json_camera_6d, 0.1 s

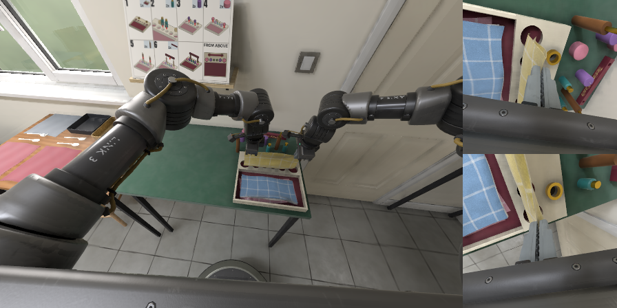R 290 6 683, 4 41 91, 15 -90 40, 2. L 90 -14 702, 5 41 91, 15 -90 40, 2. Base. Head 3 49. Camera 1446, 0 -66 -75
{"right": {"position": [0.290, 0.006, 0.683], "rotation": [-0.989, -0.116, 0.096, 0.146, -0.904, 0.403], "gripper": 0.002}, "left": {"position": [0.090, -0.014, 0.702], "rotation": [-0.987, -0.120, 0.104, 0.152, -0.904, 0.400], "gripper": 0.002}, "base": [0.000, 0.000, 0.000], "head": [0.050, 0.849]}

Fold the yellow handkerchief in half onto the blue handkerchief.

{"right": {"position": [0.288, 0.023, 0.684], "rotation": [-0.989, -0.117, 0.096, 0.146, -0.905, 0.399], "gripper": 0.000}, "left": {"position": [0.088, 0.001, 0.704], "rotation": [-0.987, -0.116, 0.109, 0.150, -0.908, 0.390], "gripper": 0.000}, "base": [0.000, 0.000, 0.000], "head": [0.051, 0.848]}
